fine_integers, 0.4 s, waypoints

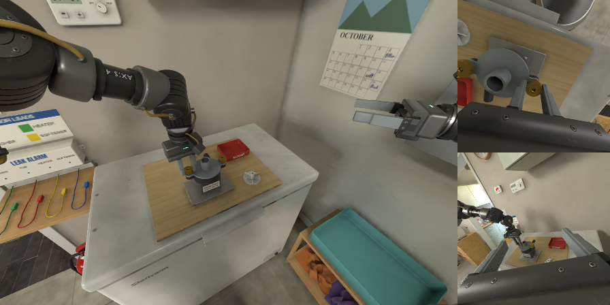R 444 -386 377, 69 72 -7, 71 -70 -11, 110. L 573 40 140, 0 0 -100, -37 93 0, 29. Base. Camera 134 -17 548, 77 -15 -62, -19 -98 0
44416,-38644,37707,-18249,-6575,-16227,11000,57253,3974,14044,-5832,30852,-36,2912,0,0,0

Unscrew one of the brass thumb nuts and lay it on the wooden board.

44440,-38637,37693,-18252,-6578,-16225,11000,57385,4025,14030,-9104,30054,-28,124,1,0,0
